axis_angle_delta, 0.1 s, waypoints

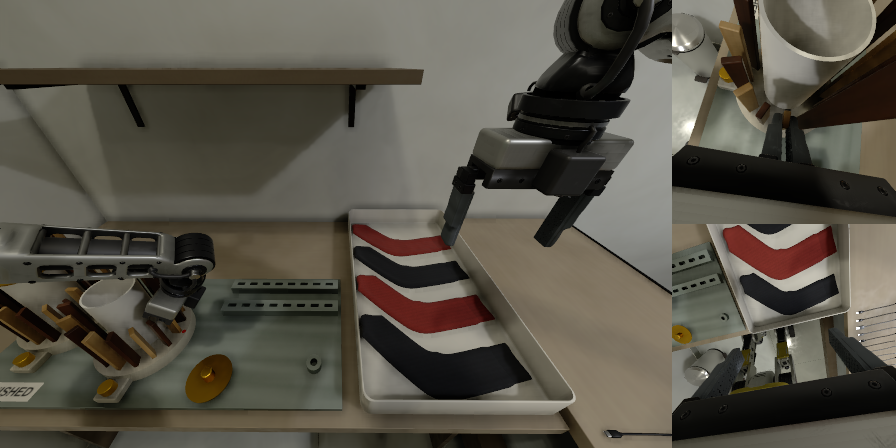R 353 -197 375, 0 0 -100, 0 -100 0, 110. L 401 371 114, -1 58 -81, 100 1 0, 7. Base. Camera 128 2 548, 82 2 -58, 2 -100 0

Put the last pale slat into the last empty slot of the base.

right position: 0.0 0.0 0.0
left position: 0.0 0.0 -1.0; rotation: -0.43 0.23 -0.88 0.5; gripper: 0.0
base: 0.0 0.0 0.0
